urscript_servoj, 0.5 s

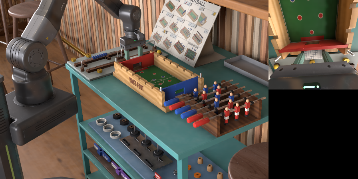R joints 2 50 85 0 45 108, 577 -80 60, 0 0 -100, -94 33 0, 55. Torso joints 423. Base. Camera -849 -1341 897, 66 59 -46, 64 -77 -7
servoj([0.0274, 0.8804, 1.4807, -0.0052, 0.7783, 1.8829])
rq_move(127)
set_torso([0.423])
set_base([0.000, 0.000, 0.0000])

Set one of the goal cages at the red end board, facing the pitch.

servoj([0.0280, 0.8971, 1.4795, -0.0056, 0.7631, 1.8826])
rq_move(140)
